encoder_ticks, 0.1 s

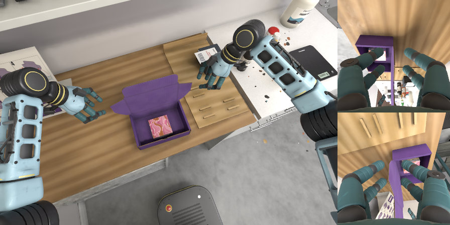R joints 79 32 -63 63 89 -91 -139, 605 -171 1104, 5 36 -93, -98 21 3, 28, tips 19 -23 130, 19 21 130, -19 21 130, -19 -22 130. L joints 82 33 -64 51 92 -94 -160, 621 238 1109, 3 -37 -93, 100 6 1, 34, tips 19 25 131, 19 -25 131, -19 -25 131, -19 25 131. Torso joints 796. Base. Camera 316 75 1638, 36 -13 -92, -31 -95 1
2941,2414,1331,2770,3060,1010,470,28,19,-23,130,19,21,130,-19,21,130,-19,-22,130,2980,2426,1317,2623,3090,977,225,34,19,25,131,19,-25,131,-19,-25,131,-19,25,131,796,0,0,2048

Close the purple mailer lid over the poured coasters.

2965,2364,1333,2664,3062,995,314,35,19,-26,131,19,26,132,-19,25,132,-19,-25,132,2980,2426,1318,2623,3091,977,225,35,19,26,132,19,-25,132,-19,-25,131,-19,26,132,796,0,0,2048
